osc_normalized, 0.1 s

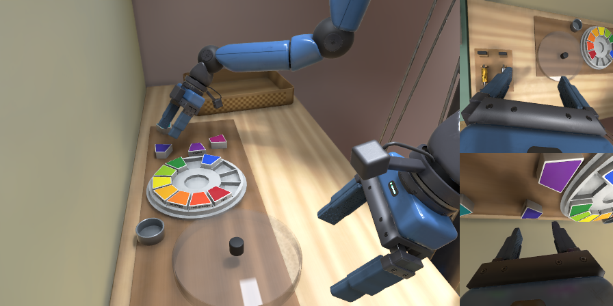R 531 -445 89, 65 8 -75, -13 99 0, 62. L 494 197 213, 40 -37 -84, -47 -87 16, 94. Base. Camera 726 409 528, -35 -78 -52, -91 42 -3

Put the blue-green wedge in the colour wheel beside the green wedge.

[-0.023, -0.170, -0.015, 0.001, -0.004, -0.052, -0.31, 0.000, 0.000, 0.000, 0.000, 0.000, 0.000, -1.00, 0.000, 0.000, 0.000]
